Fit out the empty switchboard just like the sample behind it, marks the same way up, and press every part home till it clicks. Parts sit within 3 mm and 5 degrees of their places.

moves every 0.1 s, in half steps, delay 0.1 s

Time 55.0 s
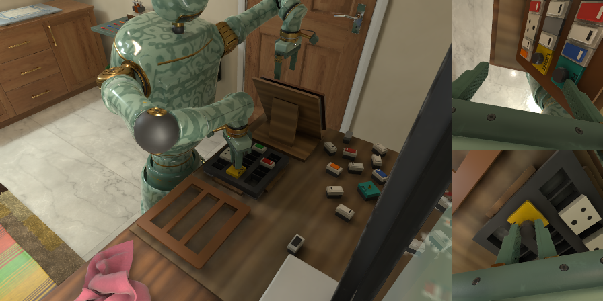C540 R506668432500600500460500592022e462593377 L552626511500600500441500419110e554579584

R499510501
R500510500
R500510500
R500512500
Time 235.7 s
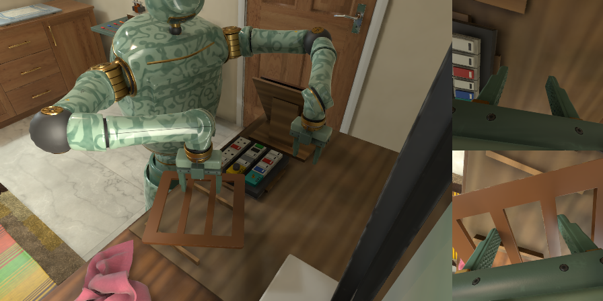C540 R481655392497600502600503503083e413589374 L559661432500600500581500441057e574593503

R529516443499420499500e525500501
R538538435496422498500e538512500
R538554432497430497500e540524499
R531562433500446497500e537530499
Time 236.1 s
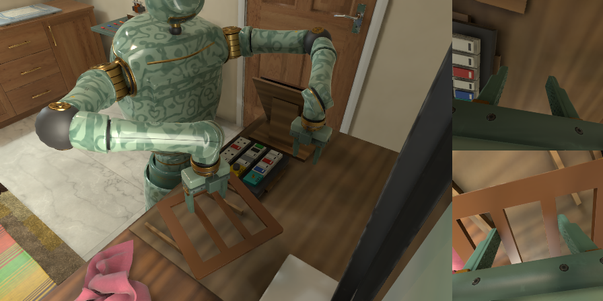C540 R486658380496600501581502559083e417588374 L560661432500600500581500441057e574593503

R519562444501464499500
R508554465499482499500
R503542486499492499500
R500530497
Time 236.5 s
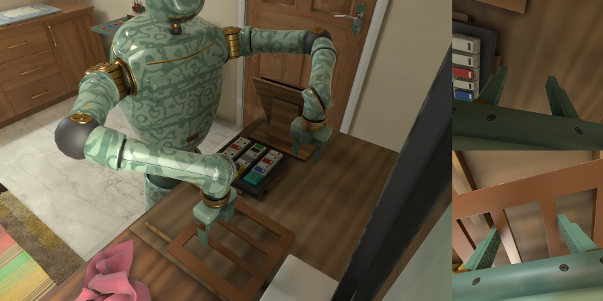C540 R491671369496600502560501580083e424594374 L560661432500600500581500441057e574593503

R500516500
hold
hold
hold
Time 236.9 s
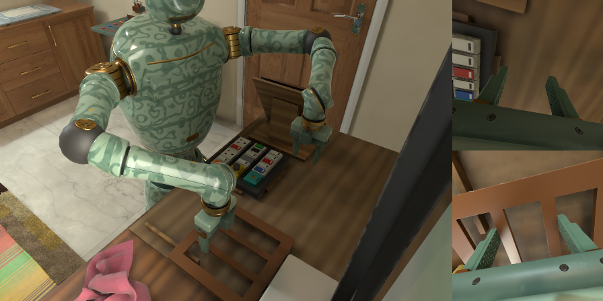C540 R491676368496600502559501581083e425597374 L560661432500600500581500441057e574593503

R500500500499500499500
R500506500
R500508500
R503504500497498497500
R506500497
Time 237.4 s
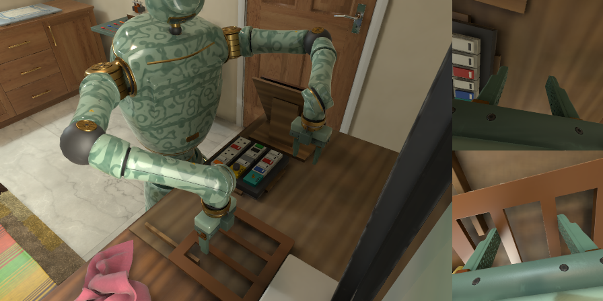C540 R491678368496600502559501581083e425598374 L559661432500600500581500441057e574593503

R509498495499500499500
R510498493
R510496493
R509496495
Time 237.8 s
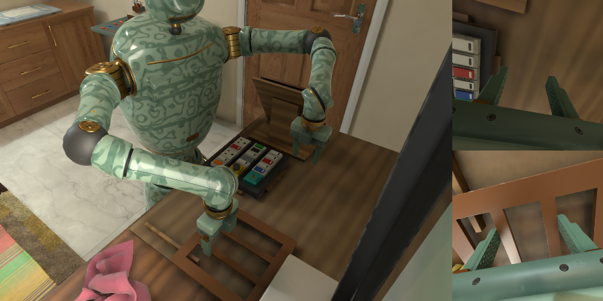C540 R493678367497600501558501581083e426598374 L559661432500600500581500441057e574593503

R509496495
R509498495
R507498496
hold
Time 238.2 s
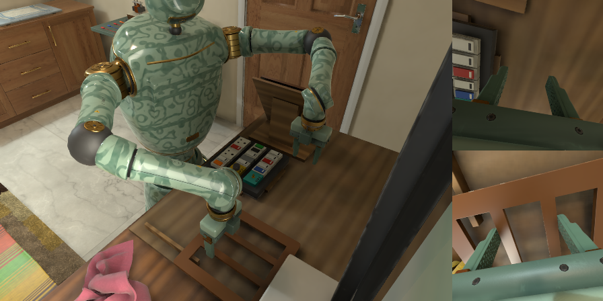C540 R495678365497600501558501581083e428599374 L559661432500600500581500441057e574593503

R500496500
hold
hold
R503496497497500497500
R509496492
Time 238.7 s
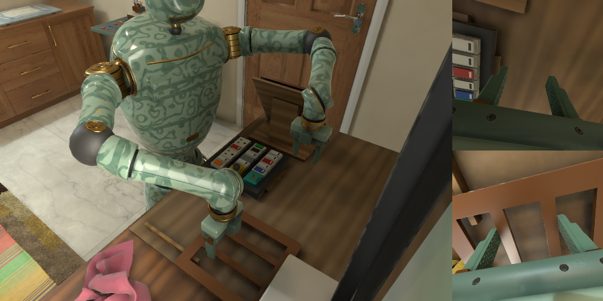C540 R495678365497600501558501581083e429599374 L560661432500600500581500441057e574593503

R518496484
R528496480499500496500
R532496479
R533496477
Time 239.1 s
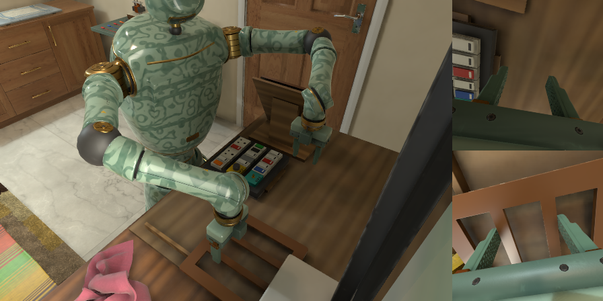C540 R499678362498600501558501581083e432600375 L560661432500600500581500441057e574593503

R535496476
R535496476496502496500
R534496474
R532496476496500496500 L499498501
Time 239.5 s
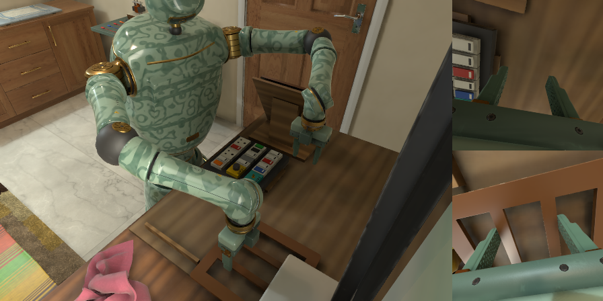C540 R506678356498600500559501581084e440602378 L560661432500600500581500441057e574593503

R526498481
R519498488496500496500
R510498493499500499500
R504498496501500501500
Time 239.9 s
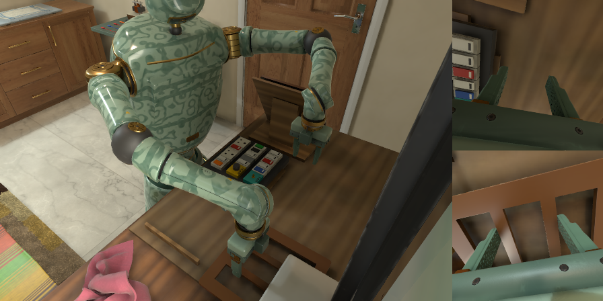C540 R511679353499600499559501581083e447604381 L560661432500600500581500441057e574593503

R501500499505500506500
R500502500505500509500
R500500500503500506500
hold
